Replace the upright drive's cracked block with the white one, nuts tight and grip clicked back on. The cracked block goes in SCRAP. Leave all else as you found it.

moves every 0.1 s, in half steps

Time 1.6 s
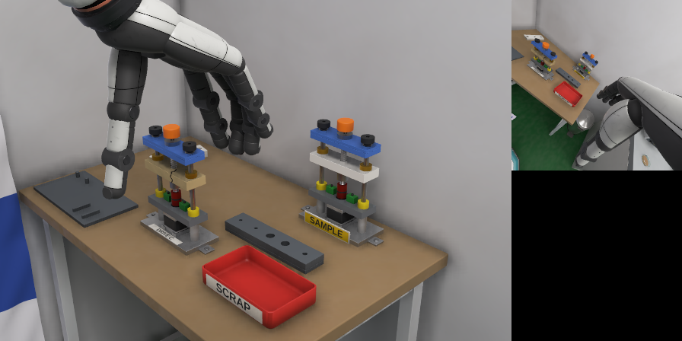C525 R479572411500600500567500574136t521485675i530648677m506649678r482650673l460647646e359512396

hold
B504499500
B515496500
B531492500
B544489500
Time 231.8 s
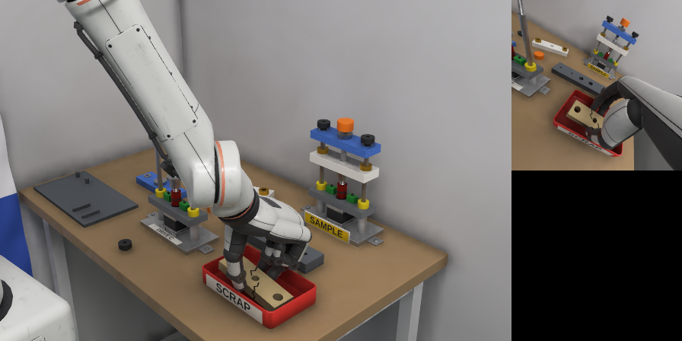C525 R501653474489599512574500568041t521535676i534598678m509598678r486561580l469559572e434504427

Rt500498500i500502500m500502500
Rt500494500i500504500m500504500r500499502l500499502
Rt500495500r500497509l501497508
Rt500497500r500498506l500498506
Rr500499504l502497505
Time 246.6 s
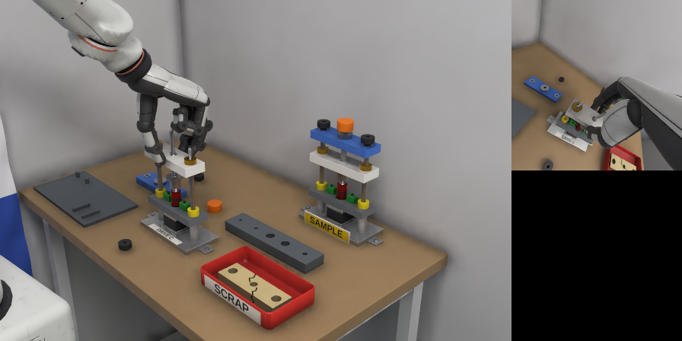C525 R463620526500600500576500565037t522538676i534597678m509597677r485561580l469559573e403497425

R497516496
R499522497
R499522497
R499518497
R499514497
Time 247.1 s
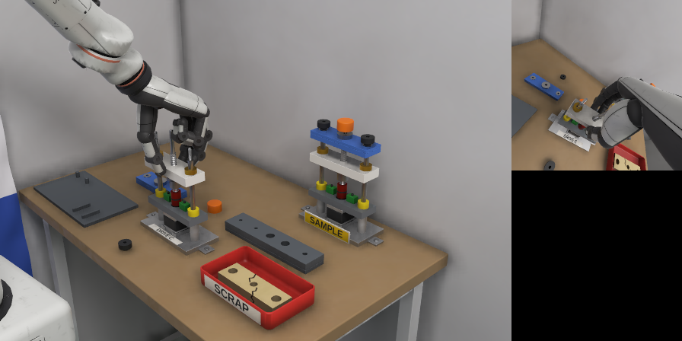C525 R463625526500600500576500565037t522538676i534597678m509597677r485561580l469559573e404497429

R499508497
R499502497
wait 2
R499500497t502521495i499489498m499490497
Rt500499500i500499500m500499500
Ri500501500m500501500
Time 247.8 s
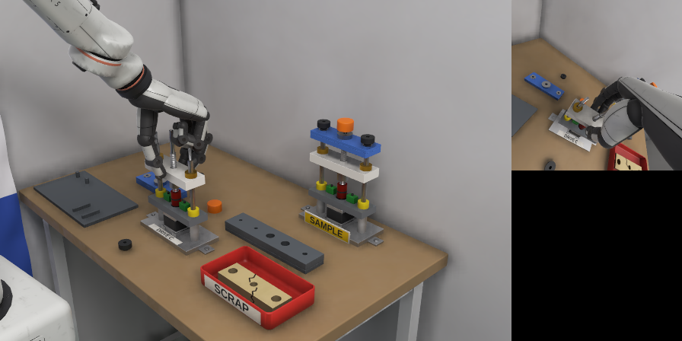C525 R463626526500600500576500566039t522537677i534597678m509597678r485561580l469559573e405497429

Rt500499500i500502500m500501500
Rt500499500i500502500m500502500
Rt500498500i500503500m500502500
R501498498t500490500i500508500m500509500r500497504l501498503
Rt500491500m500509500r501496505l500498504
Rt500494500i500504500m500505500r500498509l501497508
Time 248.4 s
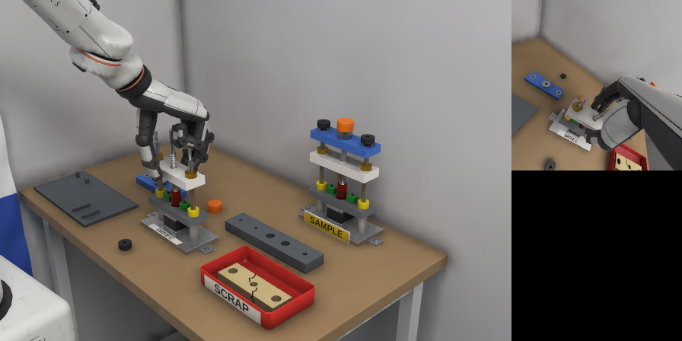C525 R463627526500600500576500565057t522528677i534606678m509606678r486558583l469558575e405497429

Rr500499506l500499505
Rm500498500l501500504
Rr500500503l501500502
Rr500500503l501500502
Rr500500503l500500502
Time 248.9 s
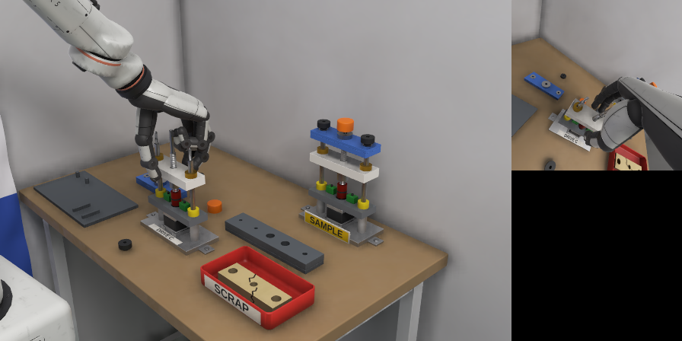C525 R463627526500600500576500565058t522526677i534606678m509606678r486557591l470556582e405497429

Rr500500503l500500502
R499490497
R499474497l501499501
R501446498l501499501
R502414501
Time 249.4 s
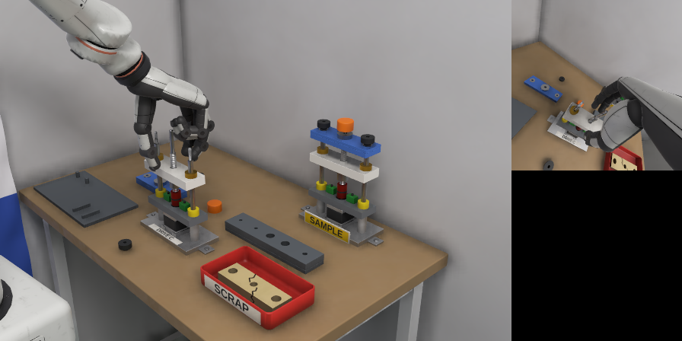C525 R463621526500600500576500565058t522526677i534606678m509606678r486557594l470556584e403497425

R498392508
R493386521
R486404545
R476430576499498502500
R470462600
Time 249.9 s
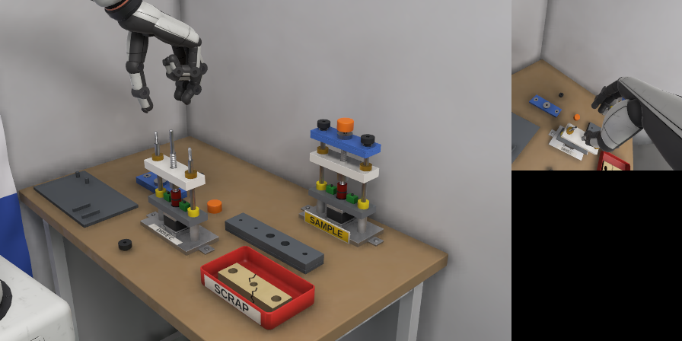C525 R459594538500600500575500566058t522527677i534606678m509606678r486557594l470555584e400497421

R466494611500498500500
R466528607
R469560597
R476588576
R484606553
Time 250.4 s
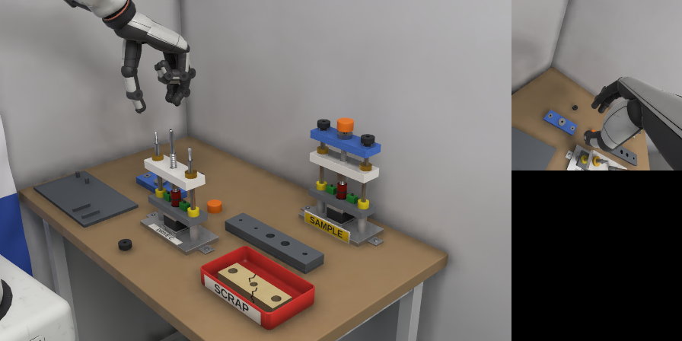C525 R451608564500600499575501566058t522527677i534606678m509606678r486557594l470555584e406501445

R489618537
R491620529
R490618526
R488614525503498499500
R491596520
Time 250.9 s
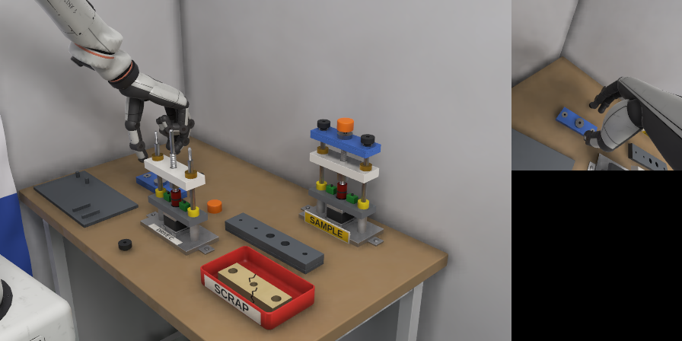C525 R448637572500600499575501566058t522527677i534606678m509606678r486557594l470555584e410511466

R495570513
R498538508
R499514502
R499502497
hold
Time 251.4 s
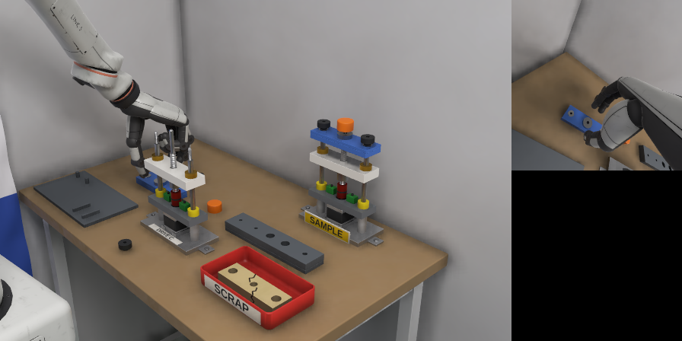C525 R448648575500600500575500567058t522527677i534606678m509606678r486557594l470555584e411515473

hold
R501512498
R501530498
R501542498
R499542497
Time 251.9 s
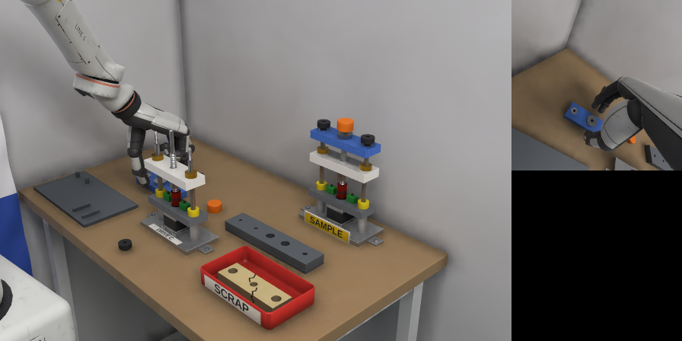C525 R448655575500600500574500567058t522527677i534606678m509606678r486557594l470555584e411518476

R499532497
R499520497
R501506498
hold
hold
R499500497t500503500i500497500m500497500
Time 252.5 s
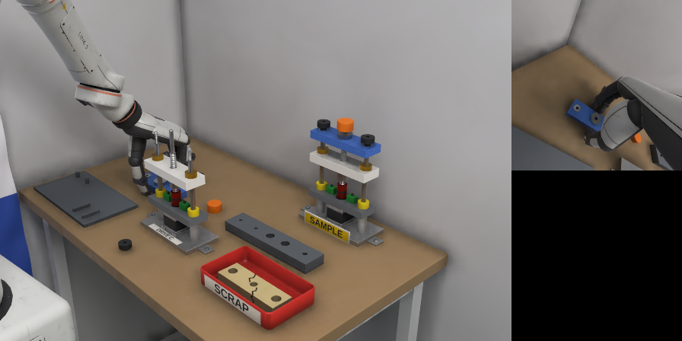C525 R448659575500600500575500567058t522527677i534606678m509606678r486557594l470555584e412521478

Rt500508500i500491500m500492500
Rt500512500i500488500m500488500
Rt500511500i500489500m500490500
Rt501518496i499491498m500492497r500500498l500500499
Rt503537488i497484495m499485493r500500496l501500496
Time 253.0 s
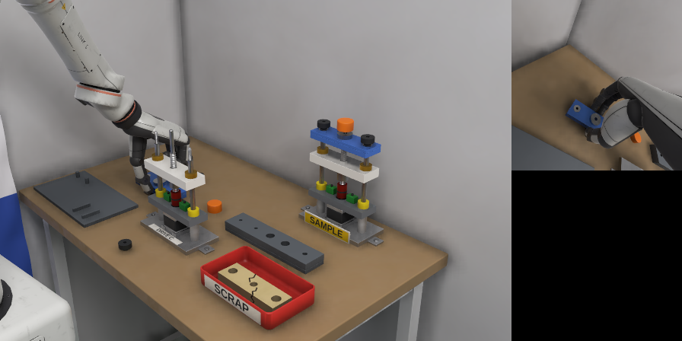C525 R448658575500600500575500567040t522534677i534596679m509596679r486557594l470555584e412520478

R501498498t505551479i497477492m499478490r500500496
R501486498i497476492m499477490r500500496l501501496
R502474497t506551479i497473491m499474489r500500496l501501496
R499468497r500501496
R499468497t505548480i497474491m499475490r500501496l500501497
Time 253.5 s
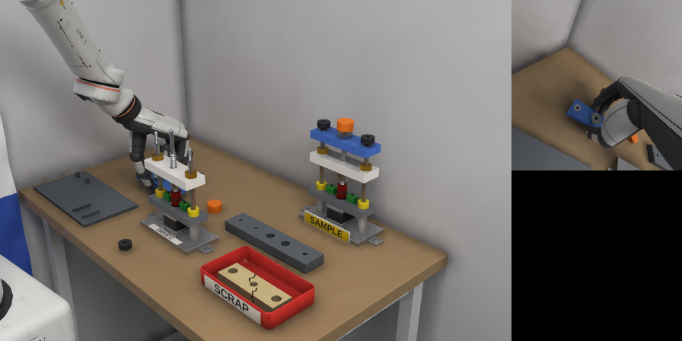C525 R448655575500600500575500567037t522538676i534596678m508596677r486557587l470557578e411519476

R499478497t504543484i497477493m500478492r500501496l500501497
R501490498t503537487i497480494m500481493r500501496l500501497
Rt503533489i497482495m499483494r500501496l500501497
Rt503530491i498484496m499484495
R501494498t502527492i498485496m499486495r499502498l500501498
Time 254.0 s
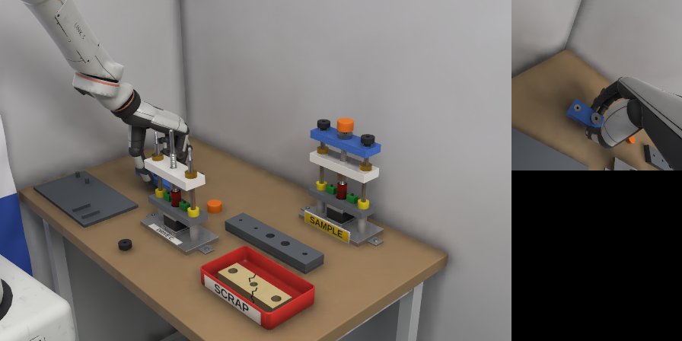C525 R448653575500600500575500567038t522537676i534596678m509596678r486559581l469558573e411518475

R501480498l500501499
R501464498t502529492i498484496m499485495r499502499
R499442497t503536488i498481494m499482493
R499426497t504541486i498478494m499479492r500501499
R501410498t504541485
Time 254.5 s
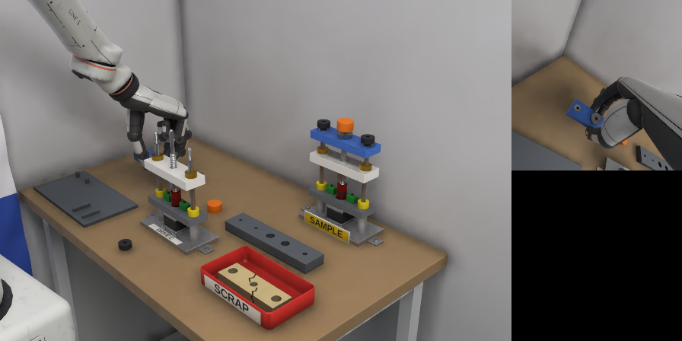C525 R448642575501600500575499567037t521537676i534595678m508596678r486560580l469559572e410513470

R502400497
R502396488t504541486i497480494m500480492
R506396476t504539487m500481493
R511404463t504537487i497481494
R516410450t503535489i497482495m499483494
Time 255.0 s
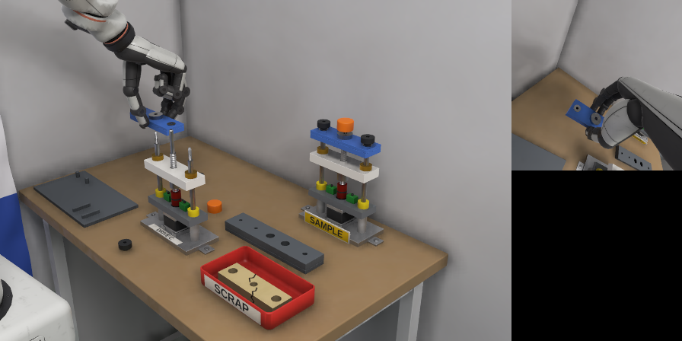C525 R449615571501600501575499567037t521537676i534595678m509596678r486561580l469559572e407504454

R521422434t503533490i498484495m499484494
R525432422t503532490
R529448411t503531490m499485494
R529458406t503531491i498485496
R530464405497502501500t503534489i497483495m499483493
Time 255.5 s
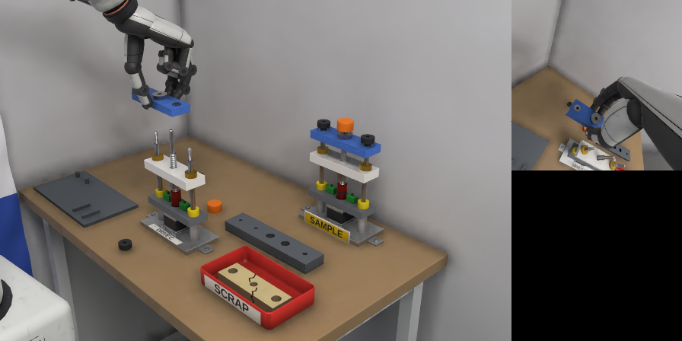C525 R455599550500600501574499567038t521537676i534595678m509596678r486561580l469559572e404498432

R530466405t504537488i497481495m499482493
R528474413t504538487i497481494
R524482424t504539486i498480494m500481492
R519500442m500481493
R513518459
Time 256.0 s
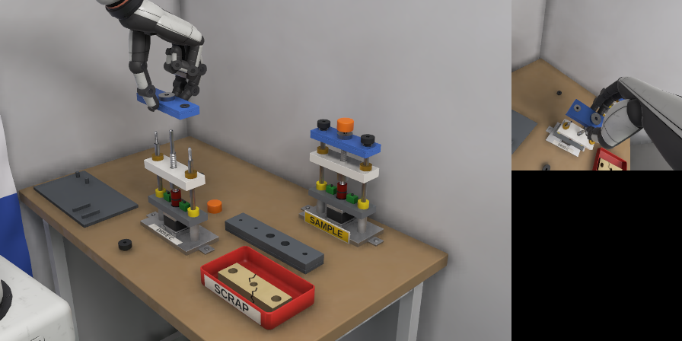C525 R462594529500600501575499566037t522537676i534595678m509596678r486561580l469559572e398497415

R508532477
R503532490
R502518497t504538487i497481494
Rt504537488m499482493
hold
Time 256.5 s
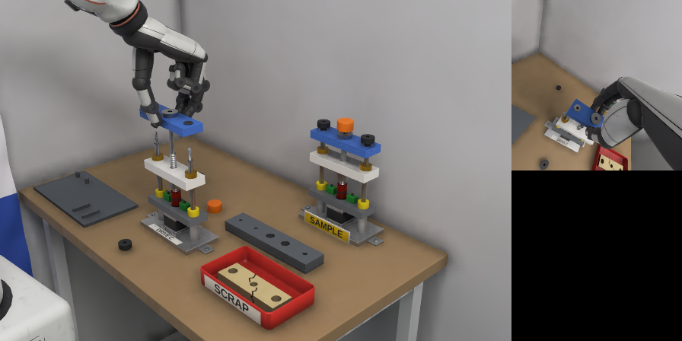C525 R463600526500600500575500566037t522537676i534595678m509596678r486561580l469559572e398497416

Rt504535489i498482495
R498500499m499483493
R498508499t503534489
R500516500i497483495m499483494
R501516498
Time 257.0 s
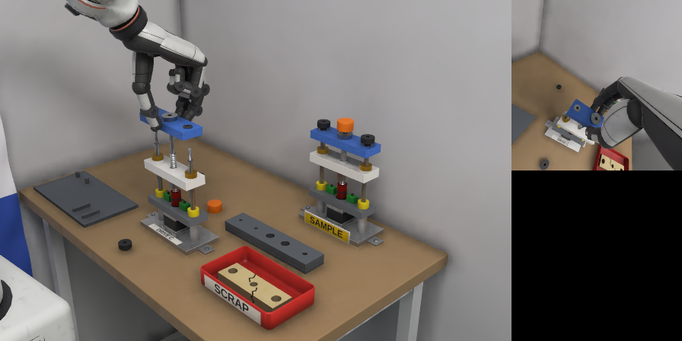C525 R463603526500600499575500566038t522537676i534595678m509596678r486561580l469559572e398497417

R501514498
Rt503535489i498482495
hold
hold
hold
R501504498
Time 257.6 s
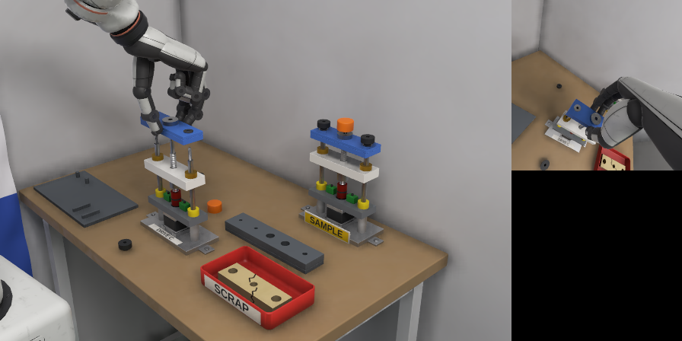C525 R463604527500600500575500566038t522537676i534596678m509596678r486561580l469559572e399497418

R501508498
R501510498
R499510497
R499506497
hold
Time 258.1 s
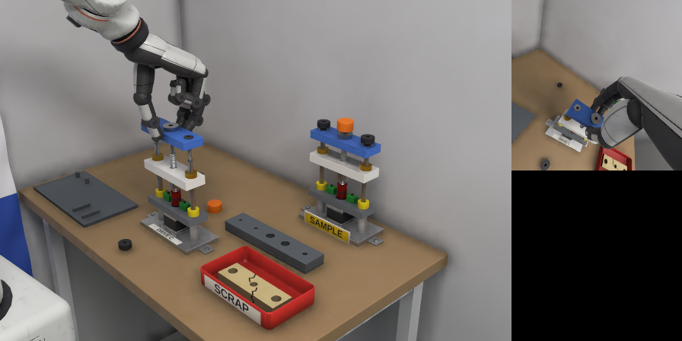C525 R463607526500600500575500566038t522537676i534596678m509596678r486561580l469559572e399497419

hold
R501502498
R501506498502498501500
R501508498
R500506500
R498504499
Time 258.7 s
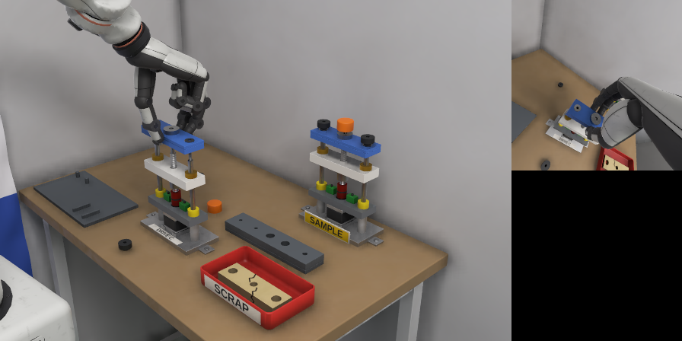C525 R463609527500600500574500567038t522537676i534596678m509596678r486561580l469559572e400497420

R499500497
hold
hold
R499506497t503534489i498483495
R499512497
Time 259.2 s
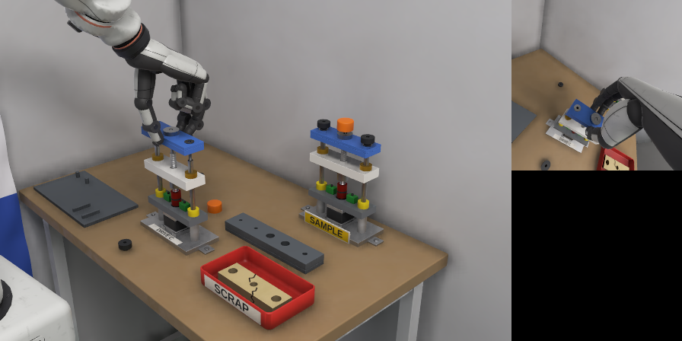C525 R463609526500600500574500567038t522537676i534596678m509596678r486561580l469559572e400497420

R500516500
R500516500t503535489i498482495m499482493
R499516497
R499514497
R499508497
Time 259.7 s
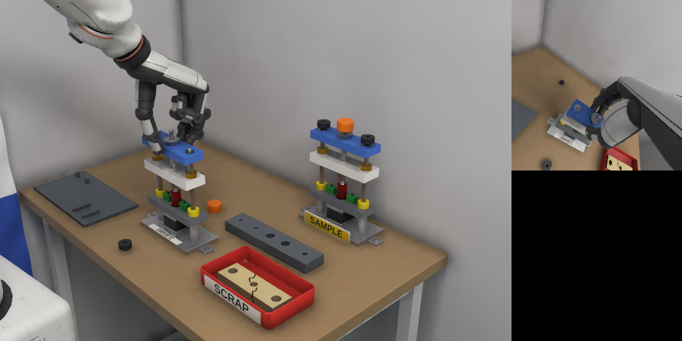C525 R463614527500600500574500567037t522537676i534596678m509596678r486561580l469559572e401497422

hold
Rt503536488
hold
Rt502528492i498486496m500486495
R501502498t501509498i499495499m500495499
R501500498t500499500i500501500m500501500
Rt500499500
Rt500499500i500502500m500502500
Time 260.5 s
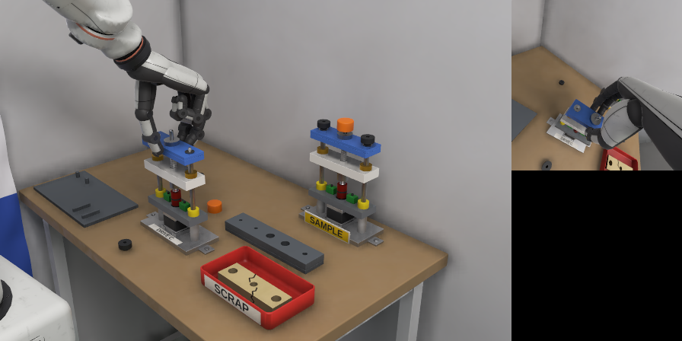C525 R463614527500600500574500567042t522534677i534597678m509597678r486561580l469559572e401497422

Rt500499500i500502500m500502500
Rt500495500i500506500m500506500r500499502l500499502
Rt500491500i500509500m500509500r500496504l500500504
Rt500493500i500507500m500507500r500497508l500498504
Rt500497500r500499506l501497508
R499496497t500505500i500497500m500497500r500500510l502497509
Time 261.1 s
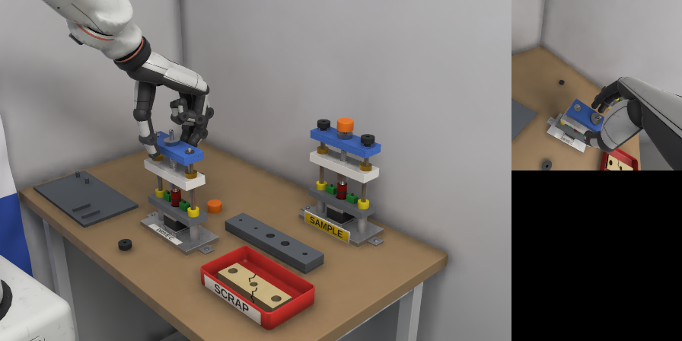C525 R463615527500600500574500567059t522526677i534606678m509606678r486557587l469557578e401497422

R499480497t500511500i500490500m500491500
R499458497t500512500i500488500m500488500
R493436496500510500500t500511498i499495499m500495499r499500500l500500499
R481422489498522499500t500499500i500498500m500499500r500500501l499500500
R460426478498536499500t500499500i500499500m500499500l500500501
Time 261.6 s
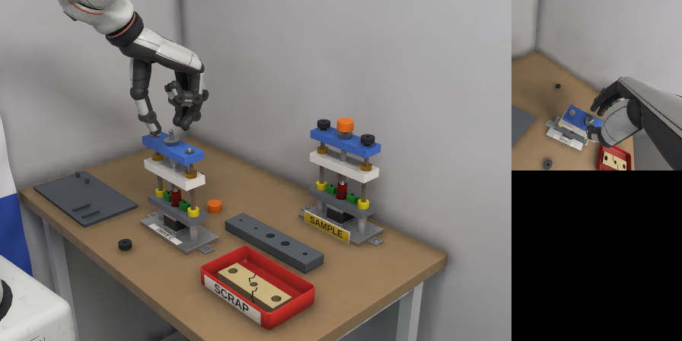C525 R461604526500600501578500563035t522540676i534596678m509596677r486557593l470556584e398497415

R442438468499550502500t501517496i499489498m500489497r500500498l501500499
R431470459499556502500t500499500i500498500m500499500r500500499l501500500
R431504459497556501500t500504499i500497499m500498499
R447546468496556500500t499492502i501504501m500504502r500500501
R469580483495556502500r500500501
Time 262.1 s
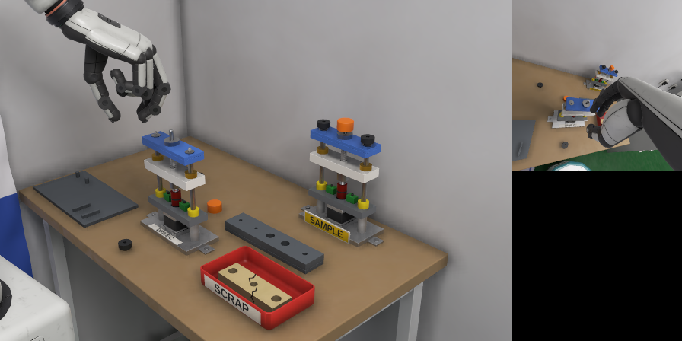C525 R446596517501600502598499520028t522542675i534591677m509593677r486557593l470555584e398497410

R481606489496560503500
R487616490499564502500
R487620490499564502500
R487618490497562501500
R489610491497560501500
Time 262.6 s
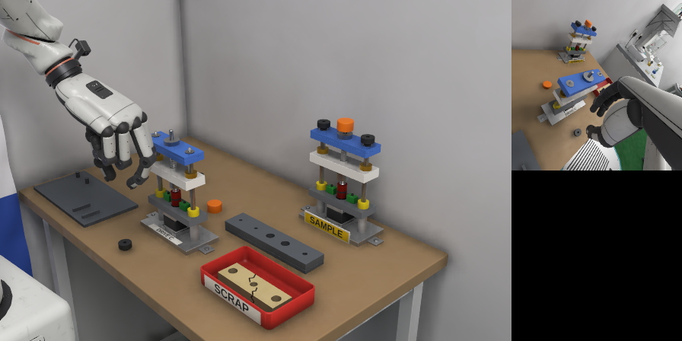C525 R440628514501600500591499458032t521540676i534593678m509594678r486557594l470555585e401500443

R490604490499556502500
R491580491502544501500
R495554493502530501500
R498526495502516501500
hold
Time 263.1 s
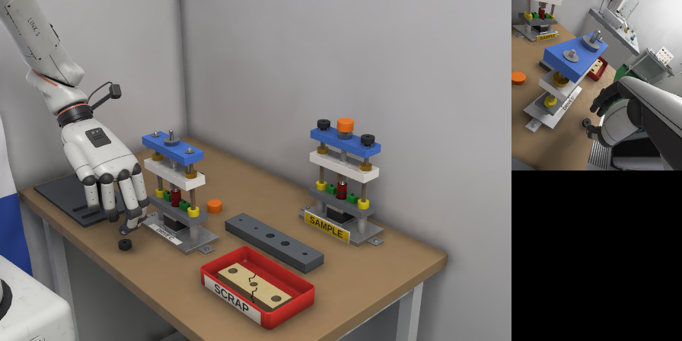C525 R438648513501600500570499428032t521540676i534593678m509594678r486557594l470555585e404509463

hold
R498512495
R499530493
R499542493
R500542496
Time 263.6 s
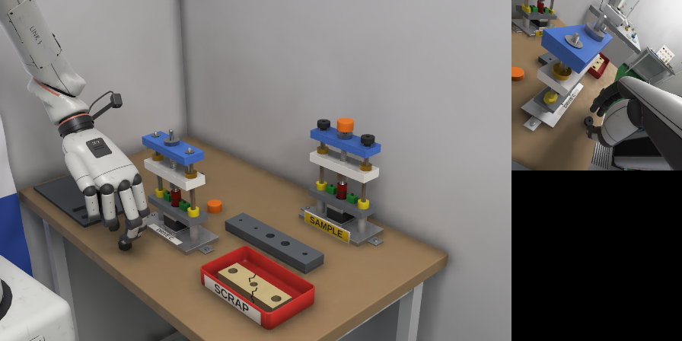C525 R438653512500600500569500428032t521540676i534593678m509594678r486557594l470555585e404510467

R499534497
R501520498
R501508498
hold
Rt500499501
Rt500504501i500495500m500494500
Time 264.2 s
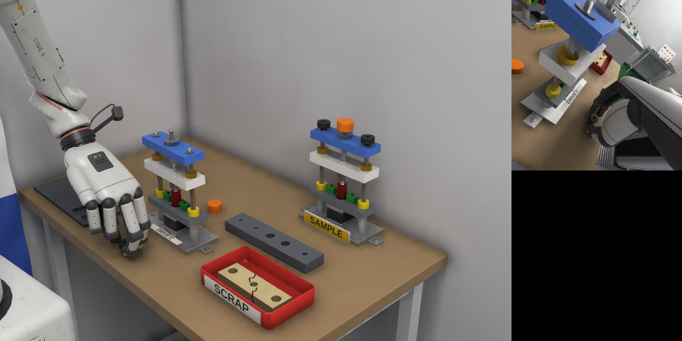C525 R438659512500600500570500428032t521540676i534593678m509594678r486557594l470555585e404513470

Rt500510500i500490500m500489500
Rt500512500i500489500m500488500
Rt500504499i499499500m500499499
Rt501510497i499498499m500498498r500500497l500500498
Rt502519493i498494497m499493496r500500496l501500496
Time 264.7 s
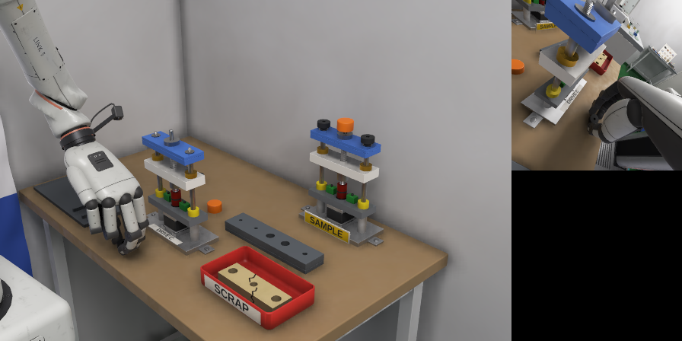C525 R438659512500600500570500428018t521548676i534587678m509586678r486557593l470555584e404513470

Rt502523492i498489496m499489495r500500496
Rt502520493r500500496l501501496
R501492498t501520493i498488496m500488495r500500496l501501496
R501480498m500489496r500501496
R499472497r500501496l500501497
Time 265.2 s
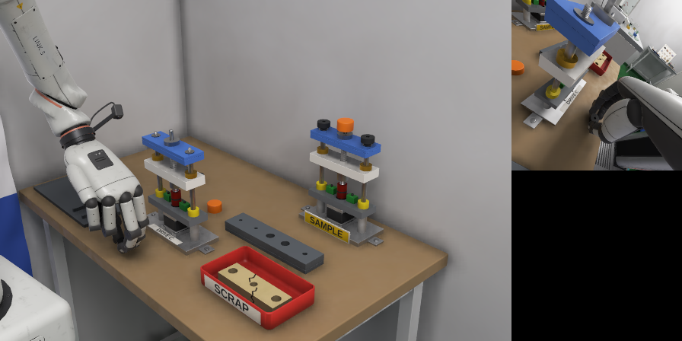C525 R438657512500600500570500428014t522550676i534585677m509585677r486557586l470556578e404512469

R500470496r500501496l500501497
R502478497
R501488498r499501496l500501497
hold
hold
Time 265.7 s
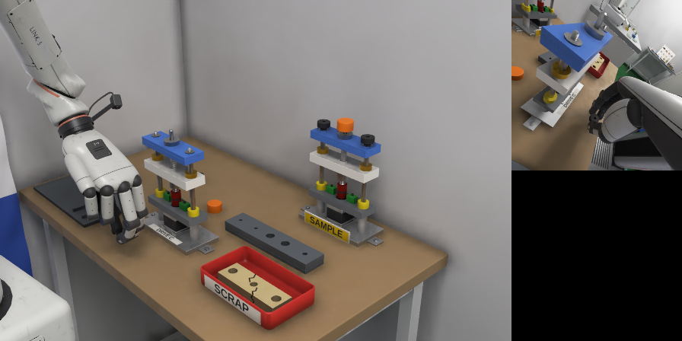C525 R438653512500600500570500428014t522550676i534585677m509585677r486558581l470558574e404510466

R501498498r500502499l500501499
R503488499
R507470499
R512444500r499502499
R516416500
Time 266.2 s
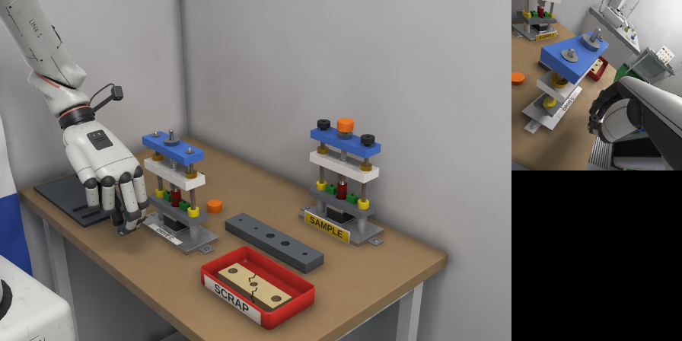C525 R439648512500600500570500428014t522550676i534585677m509585677r486560580l469559573e404508462

R520398502500498500500
R524388502498494499500
R527388501498476499500
R531396501500448500500
R534412501500428500500
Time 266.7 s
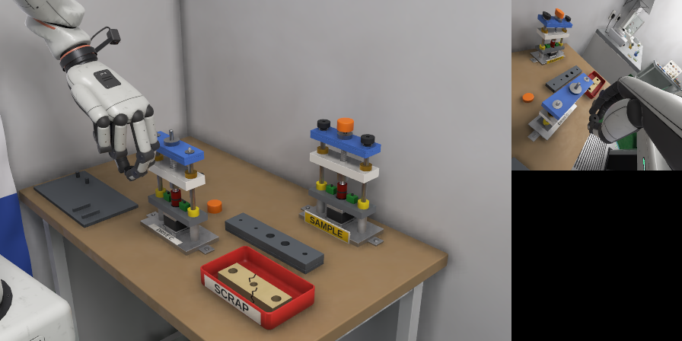C525 R445621513500600500579500438014t522550676i534585677m509585677r485561579l469559572e403499441

R532434500498418499500
R529452502499414497500
R526464503501412498500t500520493
R525470500503414499500
R523474499503418499500
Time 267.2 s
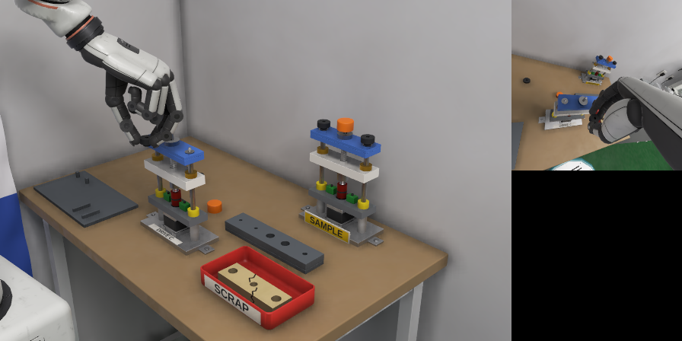C525 R453605514499600499598501519014t521550676i534585677m509585677r485561579l469559572e398497413

R519480499503428499500
R515486502503440499500
R513490501503450499500
R512492500503458499500
R512492500503464499500
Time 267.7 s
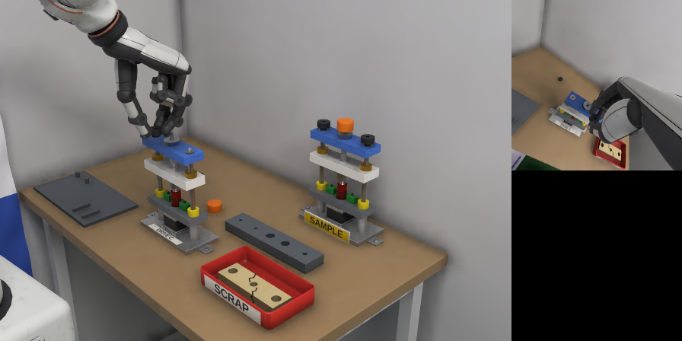C525 R457602514500600499574501568014t521550675i534585677m509585677r485561579l469559572e392498405

R512494500503468499500
R510494499503470499500
R509496500502472501500
R509496500502472501500
R509496500502472501500
